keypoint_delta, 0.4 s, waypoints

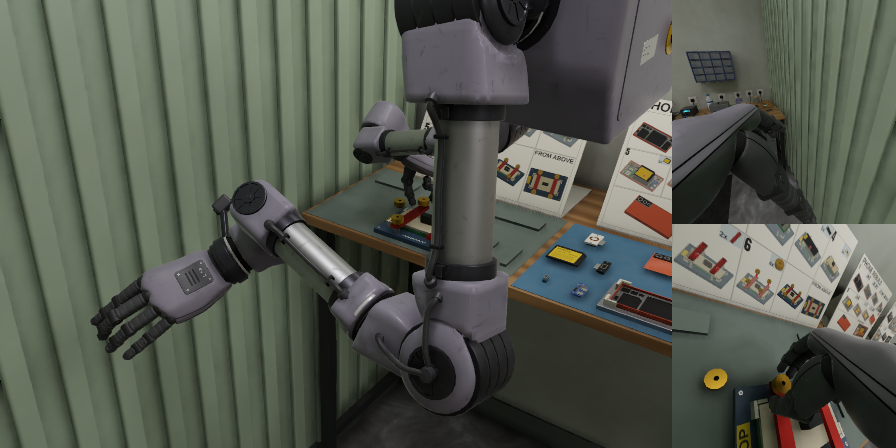R 192 715 1476, 0 100 -1, 96 0 27, 33, tips 14 22 124, 23 71 125, 5 71 125, -12 42 58, -28 39 53. L -267 567 811, -58 78 22, 63 26 73, 96, tips 15 12 123, 26 -105 124, 5 -106 125, -16 -106 122, -40 -102 103. Base. Camera 1630, 0 47 88, 100 1 0

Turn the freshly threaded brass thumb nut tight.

R501501499529500461470501540t501499500i500501500m500502501r500498507l500499506 L501500499 B500500500
